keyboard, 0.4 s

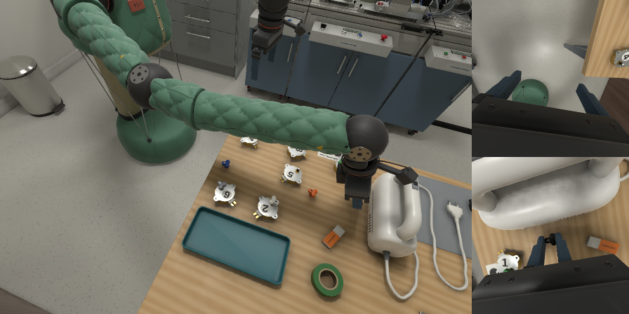R 327 520 262, 36 92 -14, -37 0 -93, 21. L 109 436 679, 0 100 0, -50 0 -86, 110. Camera 560, 4 81 59, 100 -5 0

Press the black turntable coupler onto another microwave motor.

R> a19 r35 w29 e34 x21
